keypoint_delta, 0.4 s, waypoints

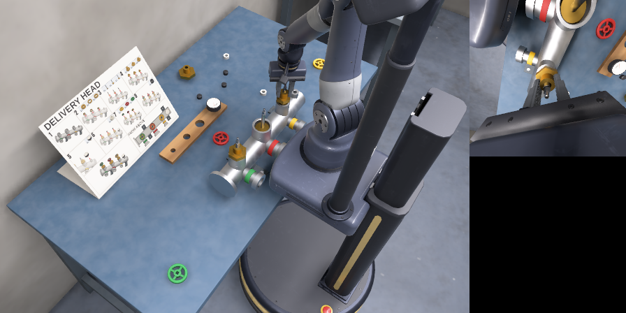R 181 1043 1011, 0 100 -1, -100 0 -5, 27. Base. Camera 2026, 1 81 58, 100 -2 0

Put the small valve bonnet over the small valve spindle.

R501504499473500499527500502 B500500500
